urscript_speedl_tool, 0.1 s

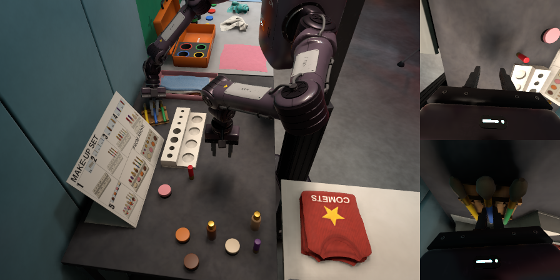R -291 937 1027, 0 81 -59, 95 18 25, 12. L 19 801 662, 0 100 0, -99 0 12, 44. Base. Camera 963, -2 74 67, 100 3 0

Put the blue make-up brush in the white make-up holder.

speedl(in_tool([-0.005, 0.002, -0.009, 0.00, 0.00, 0.00]), a=5) # right
rq_move(235) # right
speedl(in_tool([0.000, 0.000, 0.000, 0.00, 0.00, 0.00]), a=5) # left
rq_move(153) # left
set_base([0.000, 0.000, 0.00])
